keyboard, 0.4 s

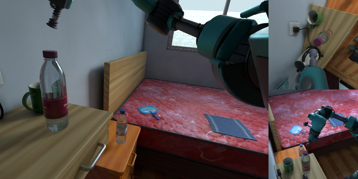R -198 -12 370, -47 88 9, 86 43 27, 40. Camera 1074, 3 33 94, 100 -9 0

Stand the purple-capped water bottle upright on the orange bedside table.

> a3 f2 s3
